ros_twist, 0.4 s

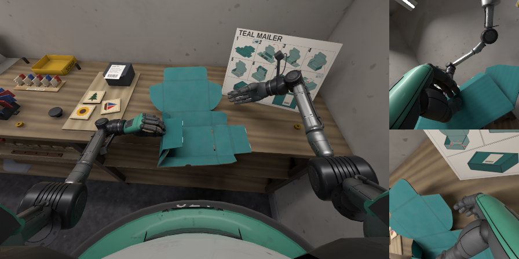R 566 -171 983, -12 96 -24, 71 -9 -70, 92, tips 15 -6 124, 21 100 125, 4 100 125, -13 100 122, -27 97 106. L 414 127 922, -3 -86 -52, 4 52 -86, 8, tips 16 -41 122, 21 -64 126, 4 -64 126, -13 -62 123, -28 -59 110. Base. Head -1 55. Camera 78 -3 1438, 57 -1 -82, -2 -100 0

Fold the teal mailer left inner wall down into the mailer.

right_twist: {linear: {x: 0.050, y: -0.002, z: -0.088}, angular: {x: -0.02, y: 0.00, z: -0.01}}
right_gripper: {position: 0.092}
right_thumb: {thumb_x: 0.000, thumb_y: 0.000, thumb_z: 0.000}
right_index: {index_x: 0.000, index_y: 0.000, index_z: 0.000}
right_middle: {middle_x: 0.000, middle_y: 0.000, middle_z: 0.000}
right_ring: {ring_x: 0.000, ring_y: 0.000, ring_z: 0.000}
right_little: {little_x: 0.000, little_y: 0.000, little_z: 0.000}
left_twist: {linear: {x: 0.000, y: 0.000, z: 0.000}, angular: {x: 0.00, y: 0.00, z: 0.00}}
left_gripper: {position: 0.004}
left_thumb: {thumb_x: 0.000, thumb_y: 0.000, thumb_z: 0.000}
left_index: {index_x: 0.000, index_y: 0.003, index_z: 0.000}
left_middle: {middle_x: 0.002, middle_y: 0.004, middle_z: -0.002}
left_ring: {ring_x: 0.000, ring_y: -0.001, ring_z: -0.003}
left_little: {little_x: 0.000, little_y: -0.004, little_z: 0.000}
cmd_vel: {linear: {x: 0.000, y: 0.000}, angular: {z: 0.000}}
head: {pan: 0.00, tilt: 0.00}
